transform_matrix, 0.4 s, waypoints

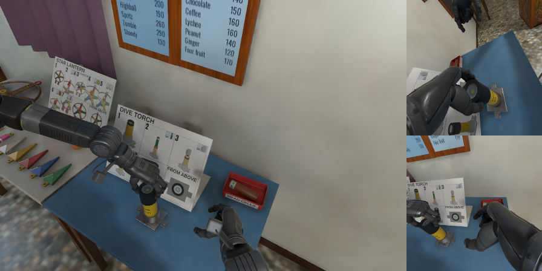R 440 -172 232, 6 70 -71, 100 -8 0, 36, tips 15 11 124, 15 82 126, 7 43 74, -10 40 66, -21 40 59. L 460 48 164, 0 0 -100, -38 93 0, 50, tips 15 -14 124, 24 -79 125, 6 -79 125, -10 -43 56, -22 -42 51. Base. Camera 149 -278 819, 67 32 -67, 49 -87 7
right matrix: 0.054 0.997 0.060 0.440 0.705 -0.081 0.705 -0.172 0.708 0.004 -0.707 0.232; gripper: 0.036; thumb: 0.015 0.011 0.124; index: 0.015 0.082 0.126; middle: 0.007 0.043 0.074; ring: -0.010 0.040 0.066; little: -0.021 0.040 0.059
left matrix: -0.927 -0.376 -0.003 0.460 -0.376 0.927 0.003 0.048 0.001 0.004 -1.000 0.164; gripper: 0.050; thumb: 0.015 -0.014 0.124; index: 0.024 -0.079 0.125; middle: 0.006 -0.079 0.125; ring: -0.010 -0.043 0.056; little: -0.022 -0.042 0.051
base: 0.000 0.000 0.000

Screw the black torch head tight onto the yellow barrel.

right matrix: 0.054 0.997 0.060 0.440 0.706 -0.081 0.704 -0.172 0.706 0.004 -0.708 0.232; index: 0.016 0.082 0.126
left matrix: -0.940 0.342 -0.002 0.461 0.342 0.940 0.005 0.049 0.004 0.004 -1.000 0.164; gripper: 0.035; thumb: 0.015 -0.036 0.120; index: 0.023 -0.067 0.124; middle: 0.006 -0.067 0.122; ring: -0.011 -0.043 0.056; little: -0.022 -0.042 0.050
